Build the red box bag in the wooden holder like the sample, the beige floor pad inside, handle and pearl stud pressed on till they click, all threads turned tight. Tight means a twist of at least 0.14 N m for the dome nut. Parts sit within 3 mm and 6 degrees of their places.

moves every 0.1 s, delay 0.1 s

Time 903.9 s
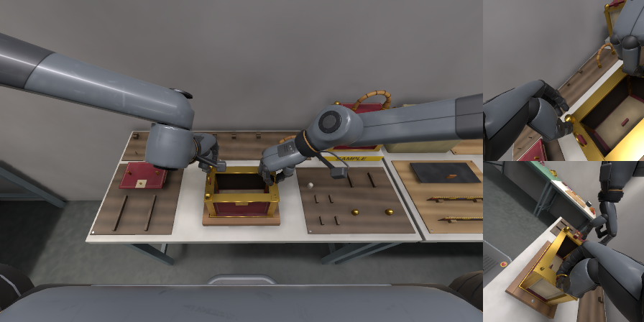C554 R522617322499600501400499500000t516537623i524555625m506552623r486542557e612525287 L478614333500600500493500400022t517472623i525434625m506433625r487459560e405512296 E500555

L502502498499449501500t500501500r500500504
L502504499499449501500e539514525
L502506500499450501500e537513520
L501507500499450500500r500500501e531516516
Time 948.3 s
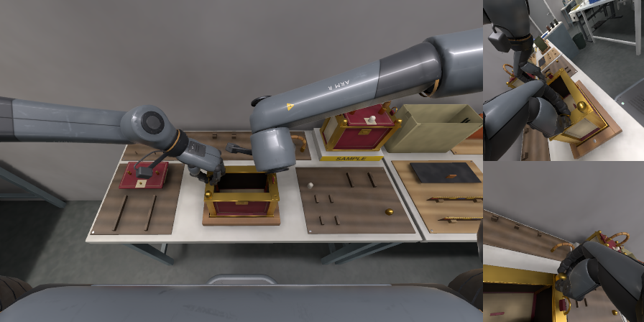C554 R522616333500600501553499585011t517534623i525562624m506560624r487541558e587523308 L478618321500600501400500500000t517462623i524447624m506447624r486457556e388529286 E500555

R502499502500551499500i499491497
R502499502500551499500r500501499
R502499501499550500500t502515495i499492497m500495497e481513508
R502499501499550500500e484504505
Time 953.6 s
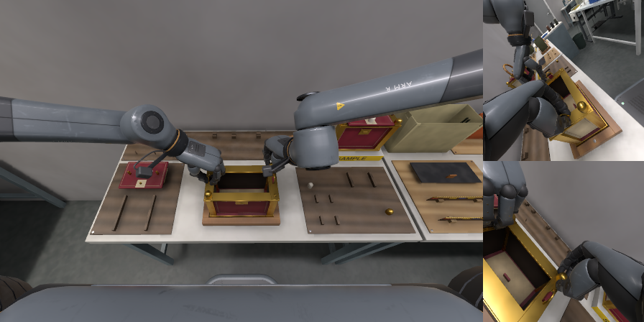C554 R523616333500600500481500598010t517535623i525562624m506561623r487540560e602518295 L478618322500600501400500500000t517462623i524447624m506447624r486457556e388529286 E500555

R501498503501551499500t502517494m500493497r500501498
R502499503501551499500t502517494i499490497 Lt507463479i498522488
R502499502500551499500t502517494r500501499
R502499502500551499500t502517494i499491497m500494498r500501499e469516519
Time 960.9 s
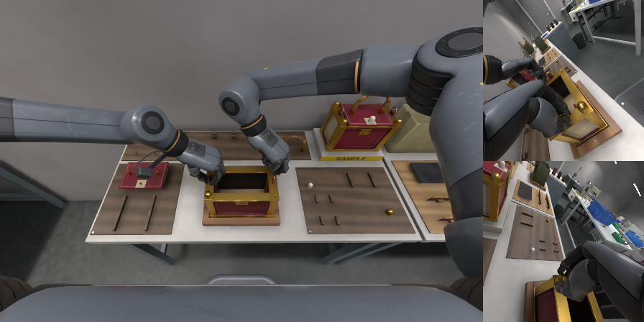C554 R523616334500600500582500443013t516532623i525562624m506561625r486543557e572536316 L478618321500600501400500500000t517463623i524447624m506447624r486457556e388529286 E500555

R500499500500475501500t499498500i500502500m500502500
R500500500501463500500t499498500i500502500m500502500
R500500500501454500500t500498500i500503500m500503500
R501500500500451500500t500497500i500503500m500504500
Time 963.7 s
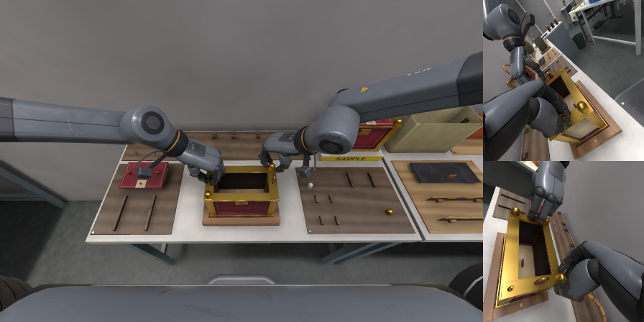C554 R523616334500600500423500564018t517530623i525565624m506563624r487540567e602512291 L478618322500600501400500500000t517463623i524447624m506447624r486457556e388529286 E500555

R500500501500502500500i500496500e502503499
R500500500500503500500t501511497i500495499m500495498r500500499e501501499
R500501499500510500500t503524491i499489496m500489495r500500497e502503500
R500501499499518499500t503526489i499487495m500488494 Lt507463480
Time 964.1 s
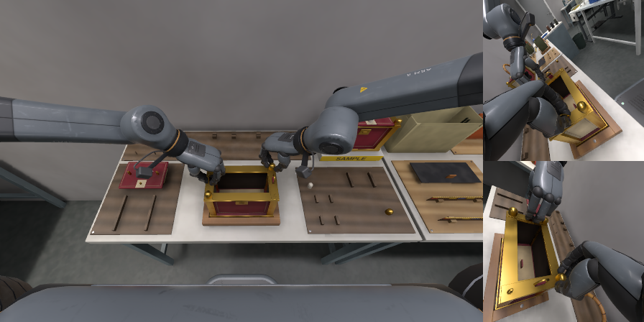C554 R523616333500600500426500567012t517533623i525563625m506561624r487540566e603513291 L478618322500600501400500500000t517463623i524447624m506447624r486457556e388529286 E500555

R499501500499528499500t503521492i499489496m500489495r500500497
R499500501500536499500i499488496m500488495r500500497
R500500501501542500500t503519493m500489495r500500497
R500500501501547500500t503517494i499490497m500490496r500500497e478510525
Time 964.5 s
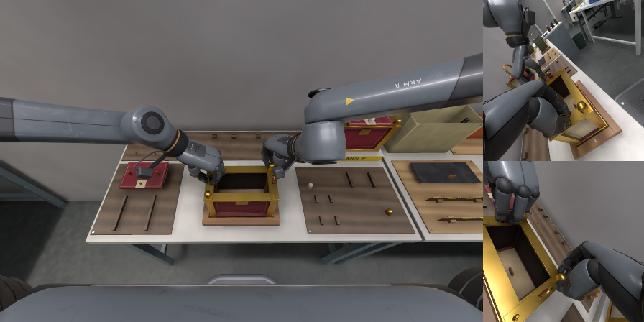C554 R523617334500600500462501593011t516534623i525562624m506560624r487541562e604517293 L478618322500600501400500500000t516463623i524448624m506447624r486457556e388529286 E500555

R500500502501550499500t503516495m500491496r500500497
R500500502501551499500t502514495i499491497
R501500502501551499500m500493497r500501498
R501500502500551499500t502513496i499493498r500501498e464514524
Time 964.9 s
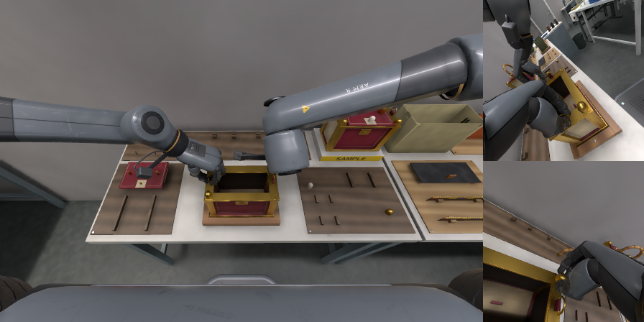C554 R523616334499600501534499594011t517533623i525562624m506559624r487541559e592522305 L478618322500600501400500500000t516463623i524448624m506447624r486457556e388529286 E500555

R501500502500550499500m500494498
R501500502500550499500t502514496r500501499
R501500502500550500500m500495498
R501500502500551500500t502514496r500501499e481510508
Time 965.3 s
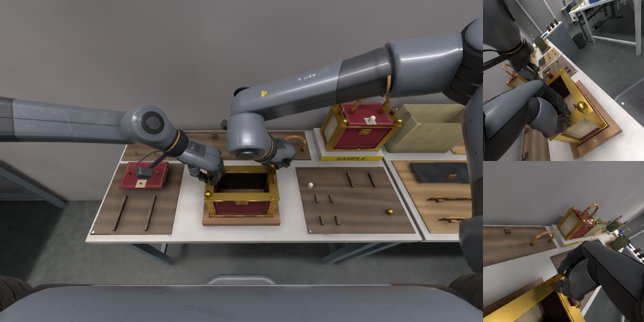C554 R523616334500600501589499545011t517532623i525562624m506559624r487542557e579529313 L478618321500600501400500500000t516463623i524448624m506447624r486457556e388529286 E500555

R501501502500551500500t502513496i500494498e482503506
R502501502500550500500t502512496i500495498m500496498e486501504
R502500503500547500500e493501502
R502500503500540500500
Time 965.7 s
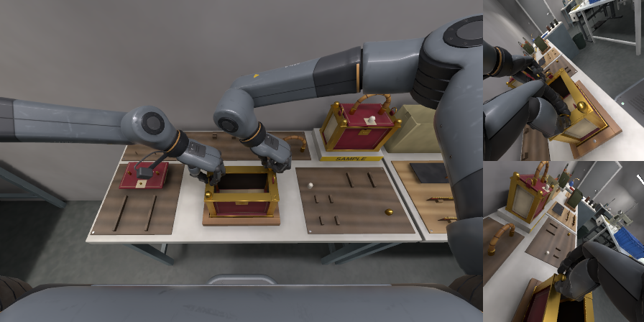C554 R523617334500600501596500473012t517532623i525561624m506559624r486543556e572533316 L478618321500600501400500500000t516463623i524448624m506447624r486457556e388529286 E500555

R502500502500529500500t502514496i500494499m500495498
R502500502500515501500t502516495i499493498m500494497
hold
hold
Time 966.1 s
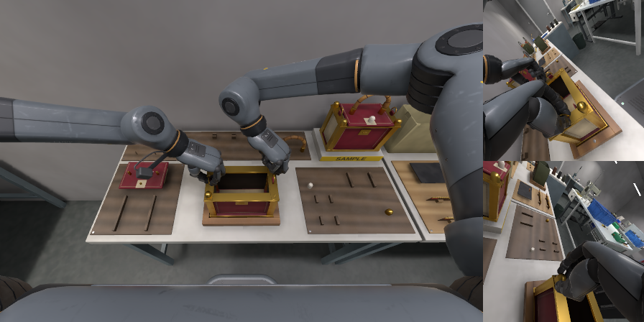C554 R523617334500600501581500442012t516532623i525561624m506559624r486543556e572536316 L478618321500600501400500500000t516463623i524448624m506447624r486457556e388529286 E500555

R501501502500499500500t502509498i500496499m500496499
R501501502500496500500t500502500i500499500m500499500
R501501502500487501500t500499500i500501500m500501500
R501501502500476501500t500499500i500502500m500502500
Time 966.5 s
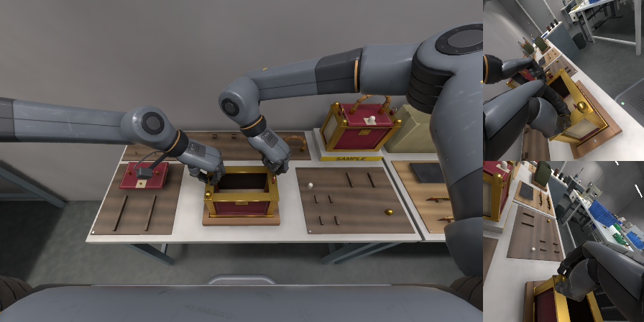C554 R523617334500600501584500445013t516531624i525562625m506560625r486543556e572535316 L478618322500600501400500500000t516463623i524448624m506447624r486457556e388529286 E500555

R500501501500463500500t500498500i500502500m500502500 Lt509463480
R500500500500454500500t500498500i500503500m500502500
R500499500500450500500t500496499i500503500m500504499
R500498500500450500500t500497500e506476493
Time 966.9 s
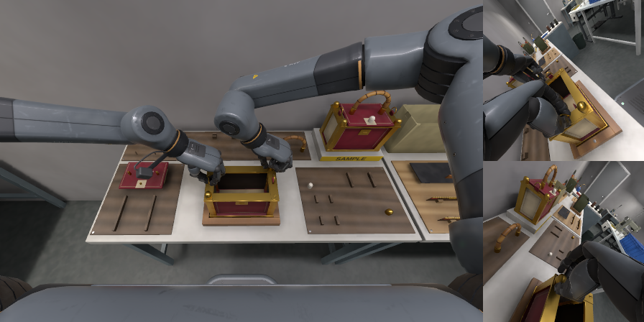C554 R523617334499600501600501500019t516529624i525565625m506563625r486543556e571530316 L478618321500600501400500500000t517463623i524448624m506447624r486457556e388529286 E500555

R500497500500450499500t501499500i500502500m500504500r500499504
R501495500500451499500t501500500r500499505
R501495499500451500500t501500500r500500506
R501495500500450500500r500499505
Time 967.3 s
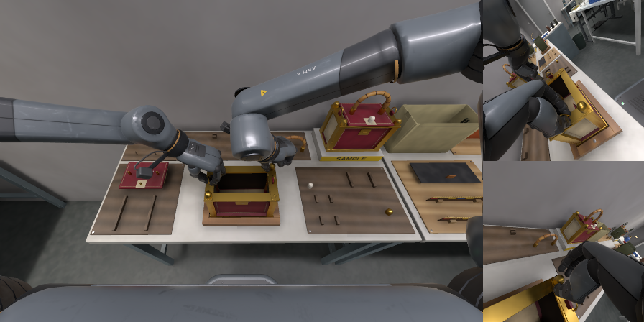C554 R523615334500600501573499568024t516527623i525567625m506567624r487542560e576521312 L478618322500600501400500500000t517463623i524448624m506447624r486457556e388529286 E500555

R501497500500450500500r500499505
R501499500500450500500e537487473
R501500500499450500500r500499502
R501500501499451500500
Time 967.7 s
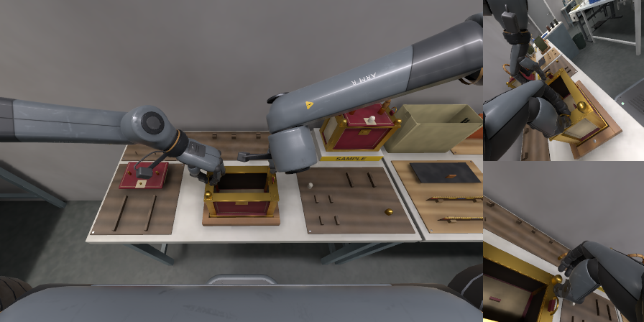C554 R523614334500600501507499600024t517527623i525567625m506567624r487541566e590514302 L478618322500600501400500500000t517463623i524448624m506447624r486457556e388529286 E500555

R501501501500452501500e527493472
R502503501499454501500
R501504502499465500500
R500504504500478501500e500496498
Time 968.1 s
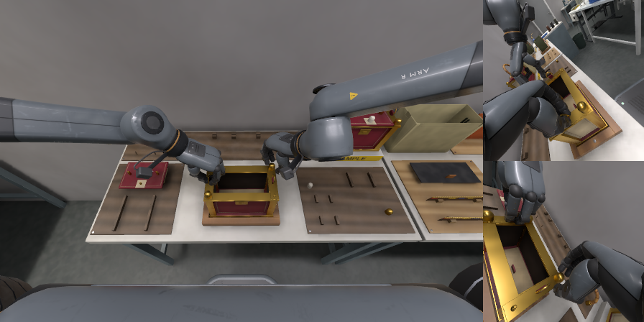C554 R523614333501600501441500581024t517526623i525567625m506567624r487540566e601510291 L478618322500600501400500500000t517463623i524448624m506447624r486457556e388529286 E500555

R500505503500484501500e497498501
R501506502499486501500e494496503
R501504503500491500500e495497503
R501502504501496500500e499500501
